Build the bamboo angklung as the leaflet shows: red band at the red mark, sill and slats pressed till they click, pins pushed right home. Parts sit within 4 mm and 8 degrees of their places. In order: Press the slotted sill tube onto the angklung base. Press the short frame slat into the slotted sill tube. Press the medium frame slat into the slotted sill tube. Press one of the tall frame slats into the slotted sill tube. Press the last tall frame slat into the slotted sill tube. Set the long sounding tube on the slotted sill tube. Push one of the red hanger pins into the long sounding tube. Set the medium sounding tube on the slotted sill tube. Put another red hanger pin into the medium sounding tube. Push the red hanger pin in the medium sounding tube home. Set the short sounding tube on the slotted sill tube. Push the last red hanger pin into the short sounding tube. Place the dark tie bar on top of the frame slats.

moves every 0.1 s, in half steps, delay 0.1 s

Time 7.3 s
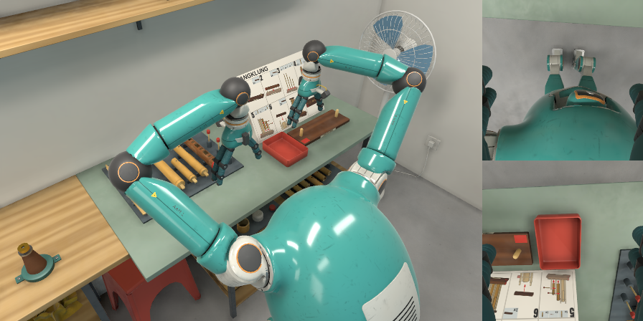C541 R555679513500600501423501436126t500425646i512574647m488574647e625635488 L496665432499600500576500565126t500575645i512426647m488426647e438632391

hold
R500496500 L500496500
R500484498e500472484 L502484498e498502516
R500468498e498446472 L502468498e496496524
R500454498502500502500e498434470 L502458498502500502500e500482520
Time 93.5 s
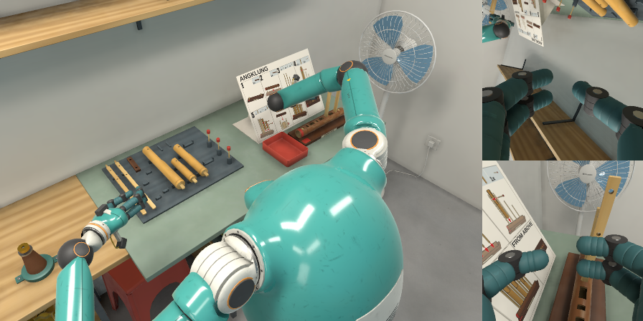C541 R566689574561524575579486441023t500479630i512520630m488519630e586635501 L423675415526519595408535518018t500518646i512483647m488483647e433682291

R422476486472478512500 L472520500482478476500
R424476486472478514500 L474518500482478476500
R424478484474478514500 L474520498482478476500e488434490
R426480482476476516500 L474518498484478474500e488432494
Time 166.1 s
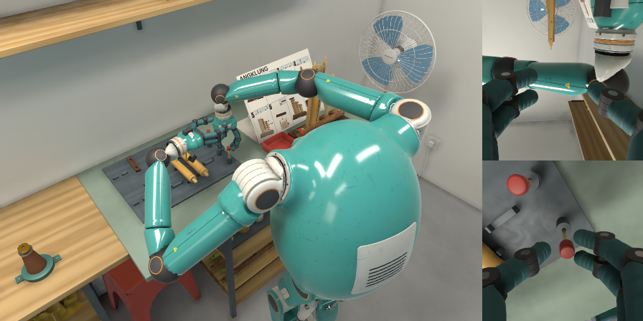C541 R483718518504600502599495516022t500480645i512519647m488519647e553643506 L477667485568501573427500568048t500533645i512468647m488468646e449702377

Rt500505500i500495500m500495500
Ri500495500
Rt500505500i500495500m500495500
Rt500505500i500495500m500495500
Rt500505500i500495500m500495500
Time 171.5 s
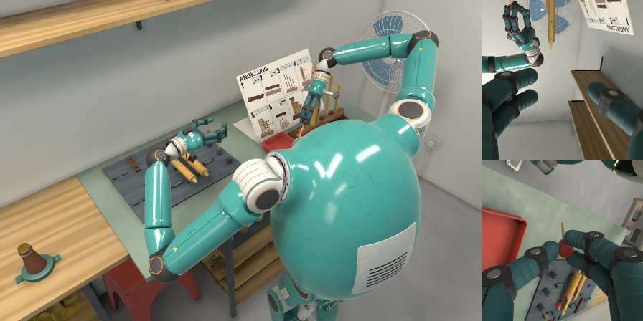C541 R558688518464577447470436429004t500489645i512510647m488511647e646622524 L477667485568501573427500568048t500533645i512468647m488468646e449702377

R534492518478530494500
R534490520478528494500
R532488520478528494500e528498482
R532486520478528494500
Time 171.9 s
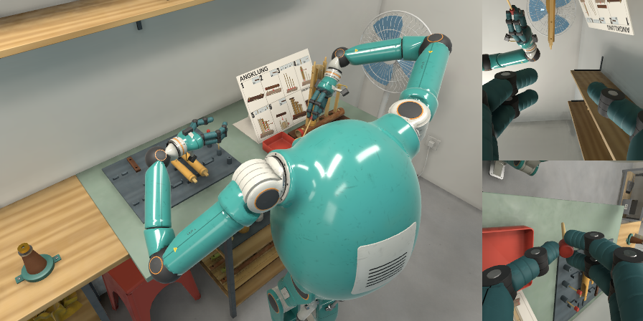C541 R565686522454569444453428449004t500489645i512510647m488511647e654623520 L477667485568501573427500568048t500533645i512468647m488468646e449702377

R532484522476528492500
R534486524476528492500
R534484526476526492500
R532482526476526492500
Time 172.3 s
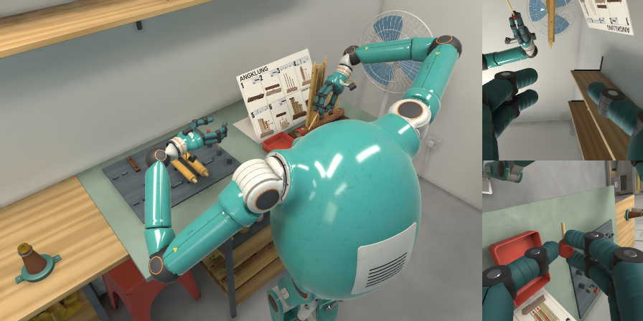C541 R572682527446562444440424474004t500489645i512510647m488511647e660623517 L477667485568501573427500568048t500533645i512468647m488468646e449702377

R528482526476524492500
R524484522478520494500
R520486520482516494500
R516490516488514496500
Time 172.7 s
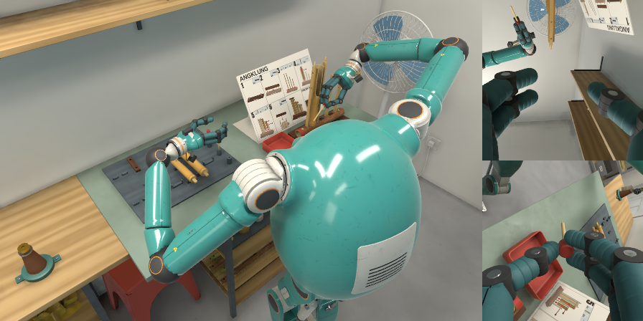C541 R578679532439555444433425499004t500489645i512510647m488511647e664624514 L477667485568501573427500568048t500533645i512468647m488468646e449702377

R510492510492510498500
R506496504494504498500
hold
R500500500500500500500
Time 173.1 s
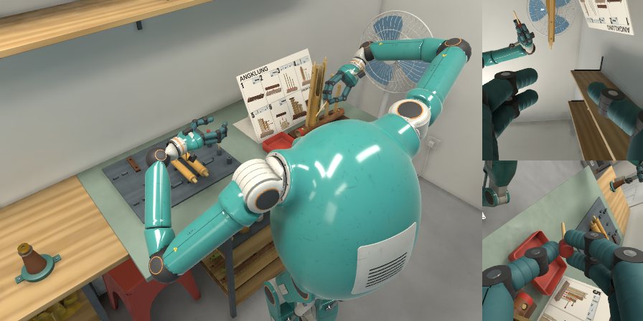C541 R581677534436553444432427510004t500489645i512510647m488511647e665624513 L477667485568501573427500568048t500533645i512468647m488468646e449702377

hold
hold
B499498502
B498493505
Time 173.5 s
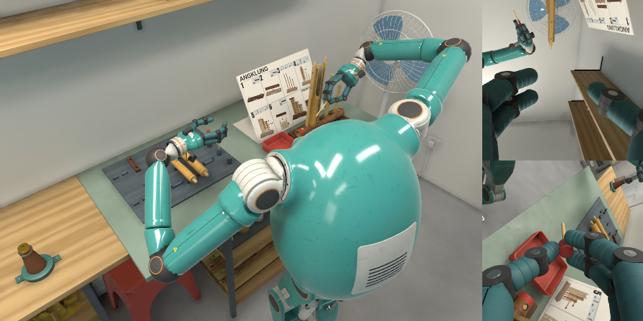C541 R581677534436553444432427510004t500489645i512510647m488511647e665624513 L477667485568501573427500568048t500533645i512468647m488468646e449702377

B497487509
B497481513
B496477517
B495473519
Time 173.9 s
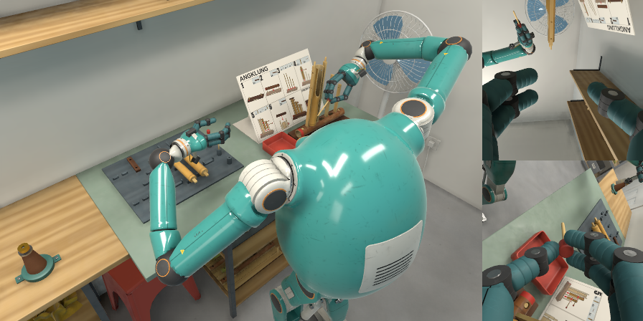C541 R583677536437553443432427508004t500489645i512510647m488511647e668624517 L481667484566501575425500566048t500533645i512468647m488468646e456702375

B495470521
B494467523
B494465525
B494464526
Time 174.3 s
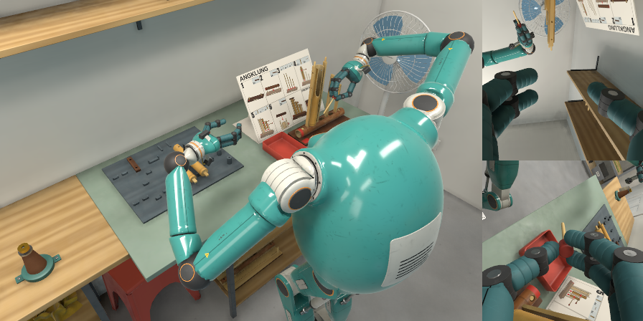C541 R588677540441553439431427503004t500489645i512510647m488511647e674624527 L490667482561501579421500561048t500533645i512468647m488468646e471702372

B494464526
B493465525
R498500500 B494466524
B494468523
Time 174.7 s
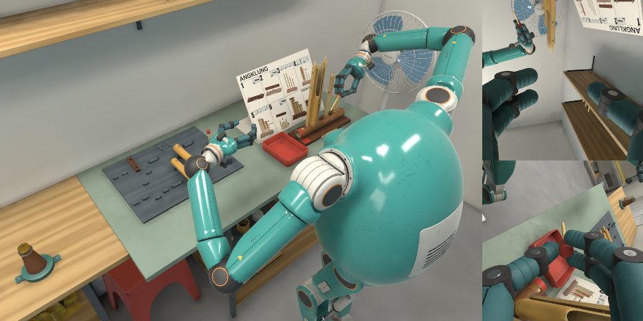C541 R594677547446553434431427498004t500489645i512510647m488511647e681624540 L501667480555501584416500555048t500533645i512468647m488468646e491702369

B495471521
B495474518
B496479515
B497484512
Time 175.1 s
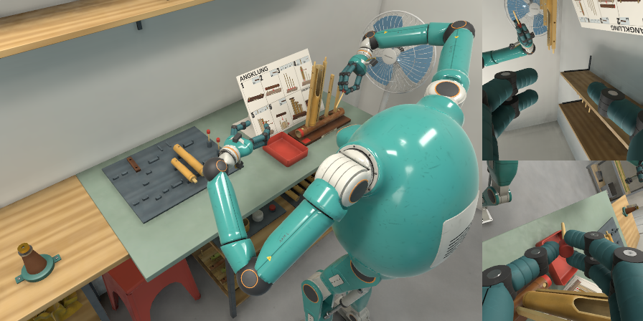C541 R600677552451553431432427493004t500489645i512510647m488511647e686624552 L511667480549501587413500549048t500533645i512468647m488468646e510702368

B498488509
B499493505
hold
hold
